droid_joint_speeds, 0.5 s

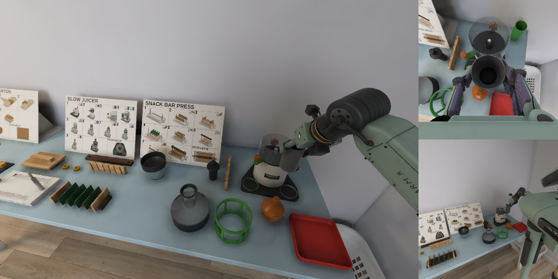R joints 66 92 -61 117 -90 84 26, 740 -12 264, 51 25 -82, 43 -90 0, 56. Torso joints 618. Base. Camera 235 39 605, 73 36 -58, 45 -90 0

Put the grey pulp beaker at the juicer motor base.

[0.16, -0.24, -0.19, -0.17, -0.15, -0.13, -0.41, 0.61, 0.000, 0.000, 0.000, 0.000]
